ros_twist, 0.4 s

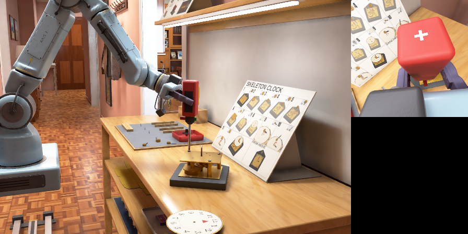R 584 -231 234, 73 -55 -40, -60 -80 1, 41. Base. Camera 171 -1254 387, 32 93 -19, 94 -33 0

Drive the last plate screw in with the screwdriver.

twist: {linear: {x: 0.000, y: 0.000, z: 0.000}, angular: {x: 0.00, y: 0.00, z: 0.00}}
gripper: {position: 0.032}
cmd_vel: {linear: {x: 0.000, y: 0.000}, angular: {z: 0.000}}
